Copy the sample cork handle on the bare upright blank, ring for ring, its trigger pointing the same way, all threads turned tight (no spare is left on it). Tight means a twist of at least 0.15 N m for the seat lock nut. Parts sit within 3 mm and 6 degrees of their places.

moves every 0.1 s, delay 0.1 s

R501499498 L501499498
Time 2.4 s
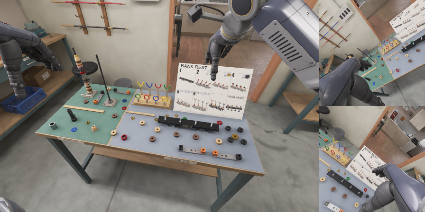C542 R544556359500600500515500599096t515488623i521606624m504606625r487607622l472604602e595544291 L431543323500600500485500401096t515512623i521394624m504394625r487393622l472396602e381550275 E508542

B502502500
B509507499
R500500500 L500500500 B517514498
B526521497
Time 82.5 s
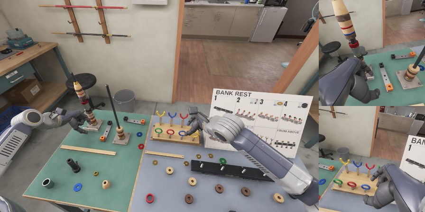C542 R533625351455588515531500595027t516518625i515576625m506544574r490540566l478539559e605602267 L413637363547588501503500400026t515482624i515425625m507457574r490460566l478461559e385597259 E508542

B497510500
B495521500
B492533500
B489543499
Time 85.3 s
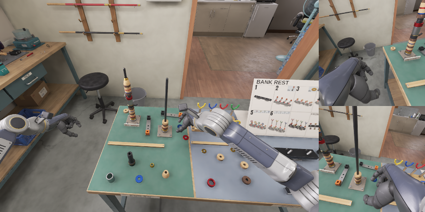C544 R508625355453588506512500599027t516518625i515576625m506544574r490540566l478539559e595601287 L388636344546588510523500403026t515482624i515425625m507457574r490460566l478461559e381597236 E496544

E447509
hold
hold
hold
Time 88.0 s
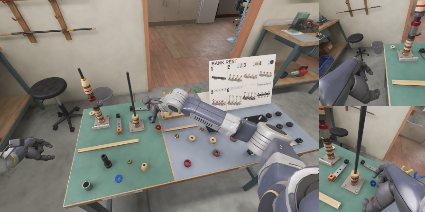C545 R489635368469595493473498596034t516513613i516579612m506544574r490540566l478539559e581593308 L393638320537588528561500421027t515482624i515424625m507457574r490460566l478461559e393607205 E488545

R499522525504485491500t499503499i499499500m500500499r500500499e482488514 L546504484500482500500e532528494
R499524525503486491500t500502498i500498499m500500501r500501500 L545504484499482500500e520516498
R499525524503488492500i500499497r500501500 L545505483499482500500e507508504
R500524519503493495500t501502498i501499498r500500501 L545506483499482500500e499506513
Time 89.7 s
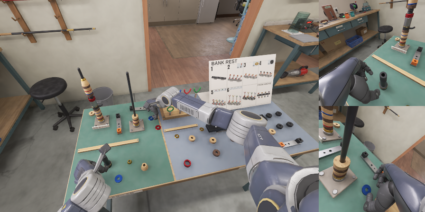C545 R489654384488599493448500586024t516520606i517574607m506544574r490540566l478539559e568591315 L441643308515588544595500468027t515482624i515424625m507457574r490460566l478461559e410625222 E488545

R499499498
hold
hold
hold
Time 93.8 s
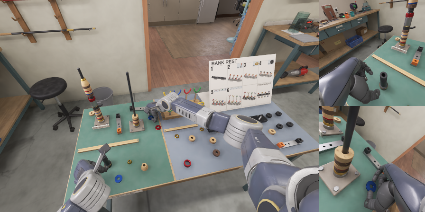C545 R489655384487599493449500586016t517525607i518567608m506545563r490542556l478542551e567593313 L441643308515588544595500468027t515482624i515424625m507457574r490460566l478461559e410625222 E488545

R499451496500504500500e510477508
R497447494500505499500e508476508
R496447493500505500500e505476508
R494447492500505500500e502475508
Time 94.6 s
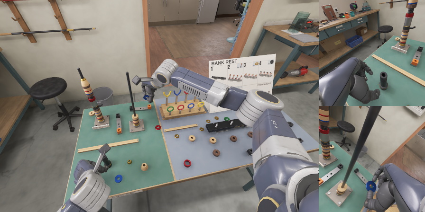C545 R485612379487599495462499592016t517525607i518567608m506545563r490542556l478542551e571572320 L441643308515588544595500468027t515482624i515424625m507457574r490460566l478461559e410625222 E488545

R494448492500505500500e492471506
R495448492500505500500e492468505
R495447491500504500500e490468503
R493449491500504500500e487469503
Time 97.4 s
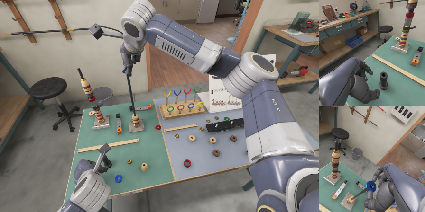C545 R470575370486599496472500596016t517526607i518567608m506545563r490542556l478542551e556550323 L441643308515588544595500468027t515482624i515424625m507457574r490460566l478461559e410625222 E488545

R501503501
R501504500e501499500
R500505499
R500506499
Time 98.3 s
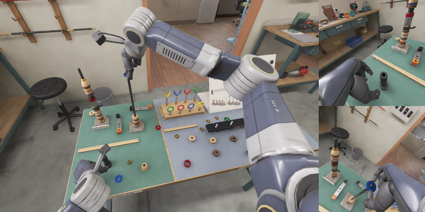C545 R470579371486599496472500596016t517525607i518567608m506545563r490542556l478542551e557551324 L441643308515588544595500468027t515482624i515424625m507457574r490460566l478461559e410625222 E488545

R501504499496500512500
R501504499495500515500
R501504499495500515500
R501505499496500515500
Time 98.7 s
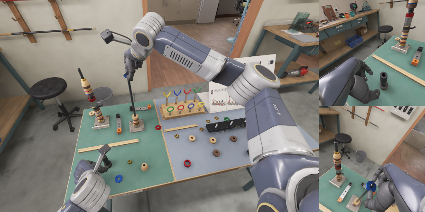C545 R470580371469595491472500596016t517525607i518567608m506545563r490542556l478542551e563560323 L440643308515588544595500468027t515482624i515424625m507457574r490460566l478461559e410625222 E488545

R500506499496500514500
R500514498e511517496
R500525499499500503500e506515497
R499537499e504522496
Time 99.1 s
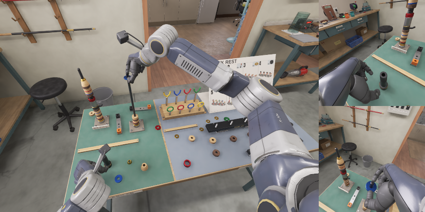C545 R470587371455588487472500596015t517526607i518567608m506545563r490542556l478542551e568568321 L440643308515588544595500468027t515482624i515424625m507457574r490460566l478461559e410625222 E488545

R499546499500500500500e503525495
R499551499e504527493
R499552499e502528492
R499552499e499528492
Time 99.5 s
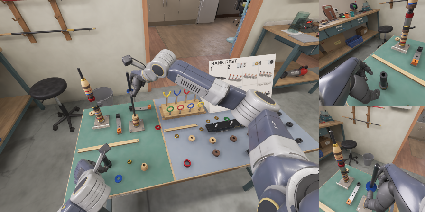C545 R469608371455588486472500596016t517526607i518567608m506545563r490542556l478542551e570580318 L440643308515588544595500468027t515482624i515424625m507457574r490460566l478461559e410625222 E488545

R499551499e499526491
R499551499e498525491
R500549500e497523491
R500542499e496519492
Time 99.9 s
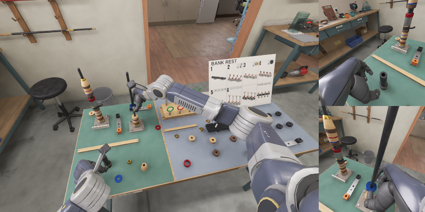C545 R469630371455588486472500596016t517525607i518567608m506545563r490542556l478542551e570591314 L440643308515588544595500468027t515482624i515424625m507457574r490460566l478461559e410625222 E488545

R499532499
R499520499
R499510499t501505498i501492496r500501500
hold
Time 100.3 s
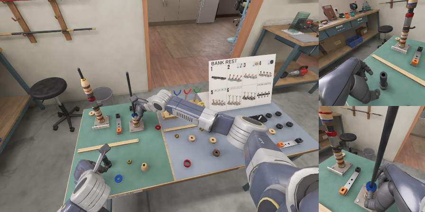C545 R469640371454588487472500596016t517525607i518567608m506545563r490542556l478542551e568596312 L440643308515588544595500468027t515482624i515424625m507457574r490460566l478461559e410625222 E488545

hold
hold
Ri501493498
Rt501503502i500497504
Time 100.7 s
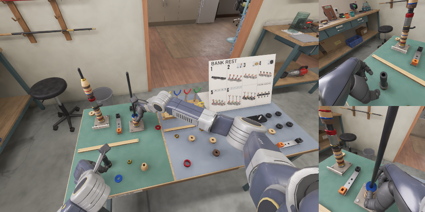C545 R469640371455588487472500596016t517525607i517567607m506545563r490543556l478542551e568596312 L440643308515588544595500468027t515482624i515424625m507457574r490460566l478461559e410625222 E488545

Rt503493512i498510515m500499503r500499501l500500501
Rt497478517i496529517m500500506r500498504l501498502
Rt498470514i497537510m500500506r500497505l501499503
Rt499472505i500526501m500500506r500499505l500499505
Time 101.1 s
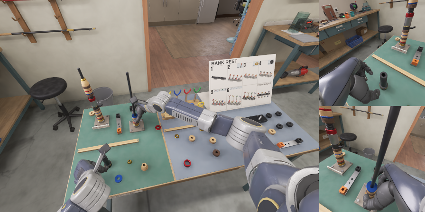C545 R469641370455588487472500596056t516501625i513600625m506544569r490540560l479541553e568596312 L441643308515588544595500468027t515482624i515424625m507457574r490460566l478461559e410625222 E488545

Rt500483500m500500505l500499504
Rt499492499i502503499m500499505r500500502l500499502
Rt498496499i501502500r500500502l500500502
Rr500500502l500500502
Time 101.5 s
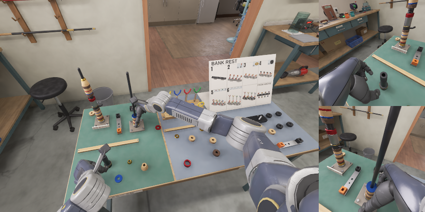C545 R469641371455588487472500596071t516489623i515606623m506543574r490540563l478540556e568596312 L441643308515588544595500468027t515482624i515424625m507457574r490460566l478461559e410625222 E488545

Rr500500502
Rr500500502
R503499499t500504501i500496501l501499502
R512497502t500511502i500488502
R524495504t500511501
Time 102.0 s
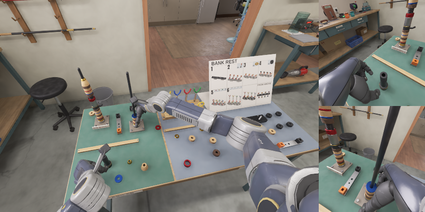C545 R470641371455588487472500596068t515490624i515603624m506543574r490541566l479539559e570596311 L441643308515588544595500468027t515482624i515424625m507457574r490460566l478461559e410625222 E488545

R538494502500501500500t500513500i500486500e528499490
R548496497500502500500t500510500i500489500e536500483
R551499491t499511500i499489500e538504476
R550503484500501500500t500505500i500496500m500500499l500500499e536508471
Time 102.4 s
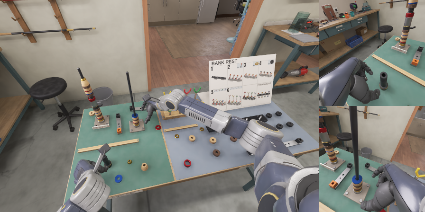C545 R488639371455588488474500597045t515505625i515586625m506543575r490541566l479539560e584597304 L441643308515588544595500468027t515482624i515424625m507457574r490460566l478461559e410625222 E488545

R549505481500502500500t500508500i500493500m500500497r500500498l500501498e535508467
R548505481500502500500t500503500i500498500m500501500r500499500l500501500e532506465
R548506480499502500500i500496500m500500501e530504463
R548506480i500501500r500500501l500499501
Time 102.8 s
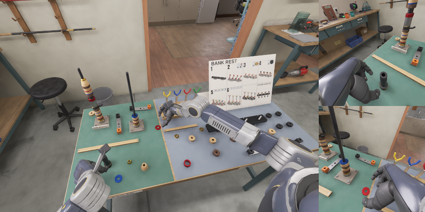C545 R512641362454588490478499597035t515512625i515580626m506544574r490540565l479540559e599600287 L440643308515588544595500468027t515482624i515424625m507457574r490460566l478461559e410625222 E488545

R548506480500501499500
R548506480500502499500
R548507481e519497461
R545508482499501500500e516495464
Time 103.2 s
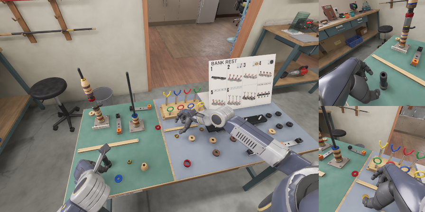C545 R533644353454588491480499598035t515512625i515581625m506543574r490540566l478539560e608601269 L440643308515588544595500468027t515482624i515424625m507457574r490460566l478461559e410625222 E488545

R533511486e508498473
R520513491e502502484
R509509496
hold
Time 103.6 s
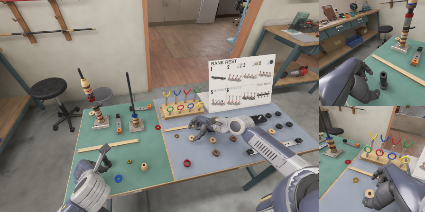C545 R543649349454588491481500598035t515512625i515581625m506543574r490540566l478539560e610601260 L440643309515588544595500468027t515482624i515424625m507457574r490460566l478461559e410625222 E488545

hold
hold
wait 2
R499499499
hold
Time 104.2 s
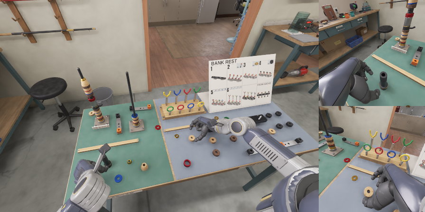C545 R543649349454588491480500598035t515512625i515581625m506543574r490540566l478539560e610601260 L440643308515588544595500468027t515482624i515424625m507457574r490460566l478461559e410625222 E488545

hold
hold
R500509499t500505500i500495500
R500519499
R500520499i500495500
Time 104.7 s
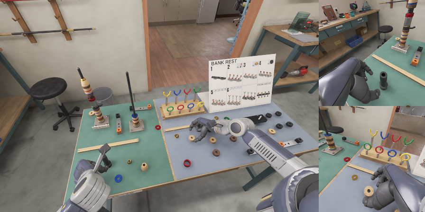C545 R543653349454588490480500598030t515515625i515577626m506543574r490540566l478539560e609603260 L440643308515588544595500468027t515482624i515424625m507457574r490460566l478461559e410625222 E488545

R500515499t500504500i500495500
R500508499t500504500i500495500
Rt500504500i500495500
Rt500505500i500495500
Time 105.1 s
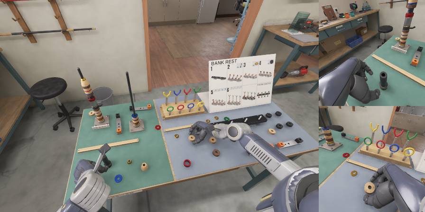C545 R543657349454588491480500598022t515520625i515571626m506543574r490540566l478539560e608604259 L440643308515588544595500468027t515482624i515424625m507457574r490460566l478461559e410625222 E488545

Rt500505500i500495500
Rt500505500i500494500
Rt500505500i500494500
Rt500503499i500497499
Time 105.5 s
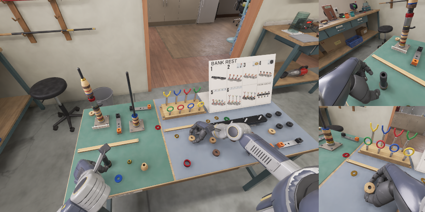C545 R543657349454588491480500598017t515524625i515568626m506543574r490540566l478539560e608604259 L440643308515588544595500468027t515482624i515424625m507457574r490460566l478461559e410625222 E488545

R499498499t501507498i501493498m500500498r500500499l501501499
R499487499t501512497i502489497m500500497r500500497l501500497
R498474500m500500497e507488505
R492462502t500512497i501488497m500500497r500500497l501500497e509483511
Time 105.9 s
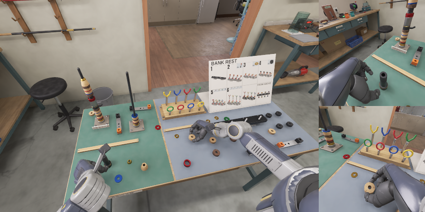C545 R542650350454588491481500598015t515525624i516567626m506543571r490540563l479539557e609602260 L440643308515588544595500468027t515482624i515424625m507457574r490460566l478461559e410625222 E488545

R485454504m500500497r500500497l501500497e508482518
R478454507m500500497e504484525
R472457510t502512498m500500497r500500497l500500498e500484532
R468458511m500500497r500500497l500500498e497483536
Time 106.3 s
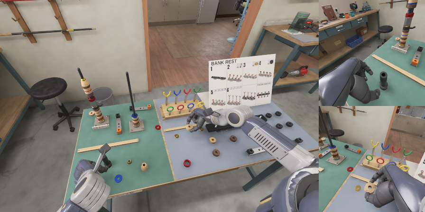C545 R534633353454588491481500598015t515525624i515567625m507544568r491540560l479539554e611595271 L440643308515588544595500468027t515482624i515424625m507457574r490460566l478461559e410625222 E488545

R467459511e494481538
R466460510m500500497r499501498l500501498e491479539
R467460511
R467460511
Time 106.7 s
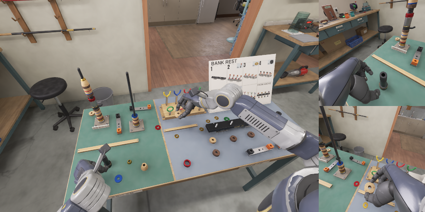C545 R518613359454588491480500598015t515525625i515567625m507544564r490541557l479540552e608585288 L440643308515588544595500468027t515482624i515424625m507457574r490460566l478461559e410625222 E488545

R467459511t501512497m500501498r500501499l500501499
R467459511e480473535
R468460511e477471533
R468460511r500502499l500501499e475472530
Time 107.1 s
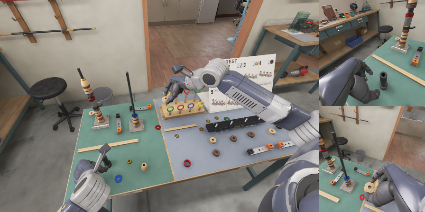C545 R504595365454588490480501598016t515525624i515567625m507545563r490541557l478541551e599574303 L440643308515588544595500468027t515482624i515424625m507457574r490460566l478461559e410625222 E488545

R467460510e473473527
R467460511e470473525
R467460511e469472522
R467461510e466472519
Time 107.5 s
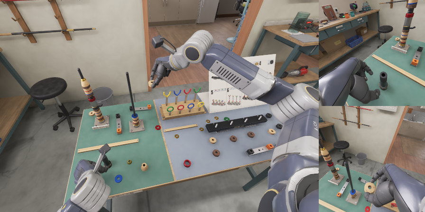C545 R491580369454588490480501598016t515525624i515567625m507545563r490543556l478542550e586562314 L440643308515588544595500468027t515482624i515424625m507457574r490460566l478461559e410625222 E488545

R467464508e466474516
R471473505
R478484501
R489493499
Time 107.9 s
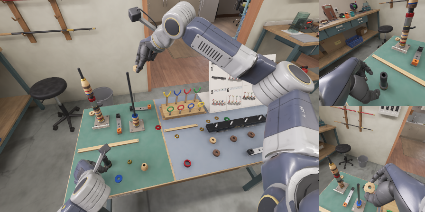C545 R479568372454588490480501598016t515525624i515567625m507545563r490543556l478542550e574553320 L441643308515588544595500468027t515482624i515424625m507457574r490460566l478461559e410625222 E488545

hold
hold
R501500499
hold
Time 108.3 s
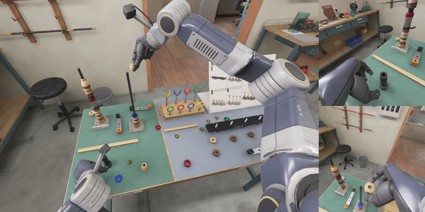C545 R478568372454588491480500598016t515525624i515567625m507545563r490543556l478542550e573553320 L441643308515588544595500468027t515482624i515424625m507457574r490460566l478461559e410625222 E488545

Rt500511498
R500500499
R501500499
hold
hold
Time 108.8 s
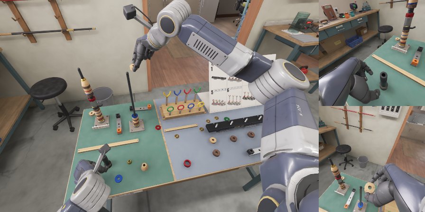C545 R478568372454588491480500598016t515525625i515567625m507545563r490543556l478542550e573553320 L441643308515588544595500468027t515482624i515424625m507457574r490460566l478461559e410625222 E488545

hold
R494499498
R488500496
R485500496
R486501496
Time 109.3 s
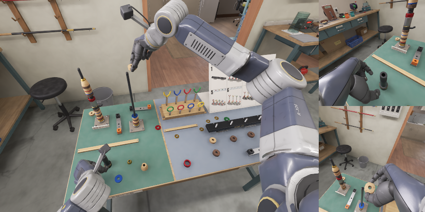C545 R474569372454588490480500598016t515525625i515567625m507545563r490543556l478542550e570552321 L440643308515588544595500468027t515482624i515424625m507457574r490460566l478461559e410625222 E488545

R490502497
R494504497
R498506498
R500507499
